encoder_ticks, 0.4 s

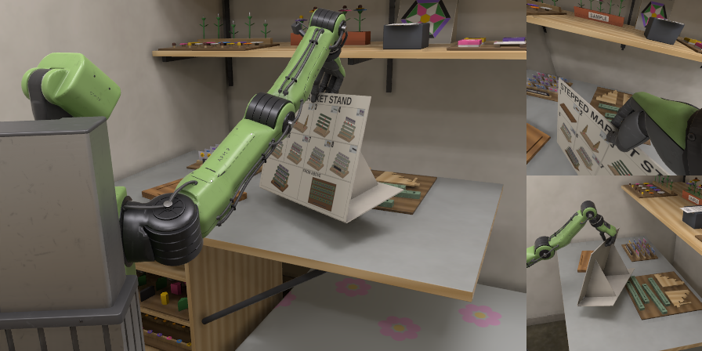R joints 115 33 26 -105 13, 591 -490 340, 12 35 -93, 77 -62 -14, 0, tips 18 42 123, 20 56 125, 4 50 125, -11 45 120. Torso joints 438. Base. Camera -776 -321 559, 95 -1 -30, -3 -100 -3
3358,2424,2341,852,2192,0,18,42,123,20,56,125,4,50,125,-11,45,120,438,0,0,2048

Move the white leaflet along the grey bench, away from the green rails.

3358,2425,2340,850,2194,0,16,74,105,20,35,115,5,37,118,-12,43,119,472,0,0,2048
